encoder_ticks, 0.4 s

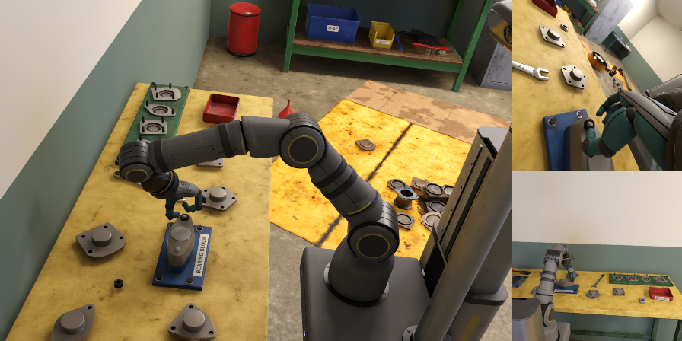R joints 8 37 16 72 -27 107 155, 460 -52 79, -3 -2 -100, -83 -55 3, 15, tips 14 20 91, 14 59 92, 6 36 62. Torso joints 469. Base. Camera 355 809 836, -4 -81 -58, -99 -3 11
2141,2472,2231,2872,1746,3268,3809,15,14,20,91,14,59,92,6,36,62,469,0,0,2048

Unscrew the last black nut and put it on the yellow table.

2140,2485,2226,2878,1752,3251,3824,15,14,20,91,15,58,92,6,36,62,469,0,0,2048
